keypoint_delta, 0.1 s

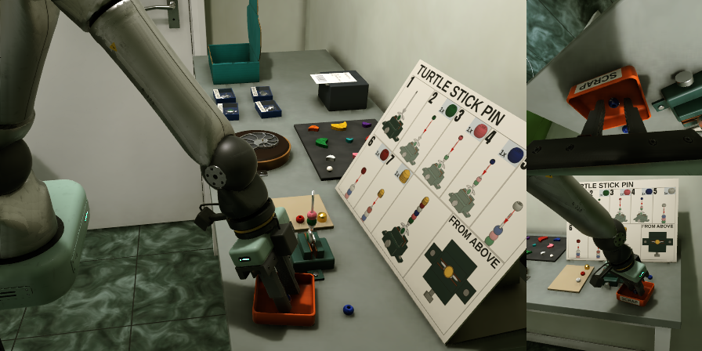R 34 537 570, 36 92 -15, 38 0 93, 28. Camera 1436, 0 50 86, 100 0 0

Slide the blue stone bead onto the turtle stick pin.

R500493500
